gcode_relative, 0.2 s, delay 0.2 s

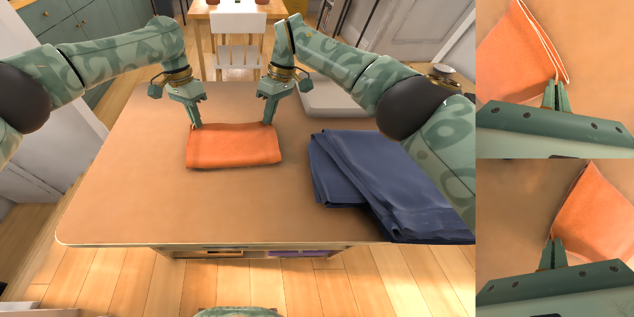R 647 -89 30, -20 14 -97, -71 66 24, 3. L 634 121 29, -17 -17 -97, 64 73 -24, 4. Base. Head 0 53. Camera 215 0 405, 61 0 -80, 0 -100 0

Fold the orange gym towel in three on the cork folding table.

T1 G91 G1 X3.2 Y-2.8 Z1.0 A0.0 B0.0 C0.0 S17.5
T2 G91 G1 X2.9 Y3.2 Z1.7 A0.0 B0.0 C0.0 S20.3
